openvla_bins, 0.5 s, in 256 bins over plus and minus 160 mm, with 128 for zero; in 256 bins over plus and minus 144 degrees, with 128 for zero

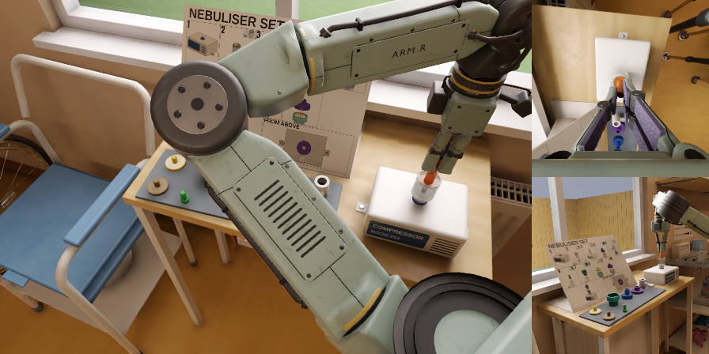R 281 -29 619, 3 64 77, -26 74 -61, 9. Camera 647, -4 -64 -77

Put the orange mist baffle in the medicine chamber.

129 140 143 128 128 128 0
